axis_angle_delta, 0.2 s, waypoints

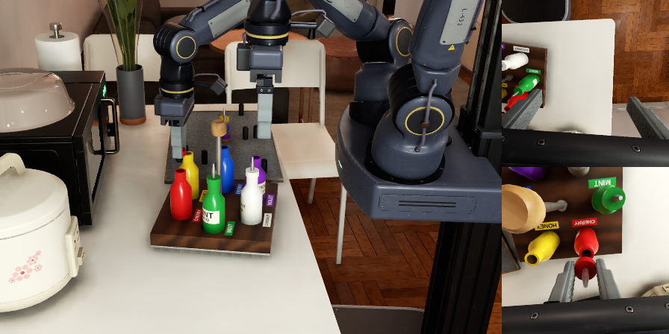R 524 135 932, 0 0 -100, 7 100 0, 26. L 349 383 1109, 0 0 -100, 0 100 0, 110. Base. Camera 349 1308 1474, 2 -90 -44, -100 -3 2

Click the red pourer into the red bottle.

right position: -0.1 0.1 -0.3; rotation: -0.78 0.50 0.38 0.5; gripper: 0.0
left position: 0.0 0.0 0.0; rotation: 0.71 -0.71 -0.01 0.1
base: 0.0 0.0 0.0
